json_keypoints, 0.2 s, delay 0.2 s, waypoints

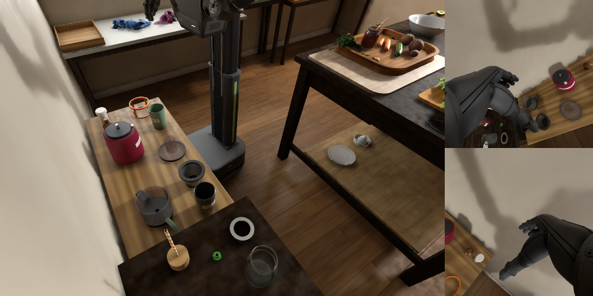R 559 -97 622, 0 1 -100, 100 0 0, 81, tips 13 -10 103, 18 89 104, 3 90 105, -11 90 102, -24 88 86. L 407 326 631, 0 0 -100, -100 0 0, 81, tips 13 10 103, 18 -89 104, 3 -90 105, -11 -90 102, -24 -88 86. Base. Camera 774 1076 887, -43 -53 -73, -78 63 0
{"right": {"points": [559.4, -97.2, 741.8, 509.1, -96.5, 621.8, 609.7, -96.6, 621.7], "thumb": [12.5, -10.3, 103.3], "index": [17.8, 89.0, 104.3], "middle": [3.3, 89.6, 105.3], "ring": [-10.6, 89.9, 102.2], "little": [-23.7, 87.8, 85.8]}, "left": {"points": [407.2, 325.3, 751.1, 356.9, 325.8, 631.1, 457.5, 325.9, 631.1], "thumb": [12.6, 10.4, 103.3], "index": [17.7, -89.0, 104.3], "middle": [3.4, -89.5, 105.2], "ring": [-10.5, -90.1, 102.1], "little": [-23.6, -87.9, 85.7]}, "base": [0.0, 0.0, 0.000]}

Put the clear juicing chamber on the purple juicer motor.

{"right": {"points": [562.4, -88.9, 741.2, 511.9, -88.9, 621.3, 612.5, -89.0, 621.2]}, "left": {"points": [410.2, 333.9, 748.4, 359.8, 333.8, 628.4, 460.4, 333.9, 628.4]}, "base": [28.7, 75.8, -0.041]}
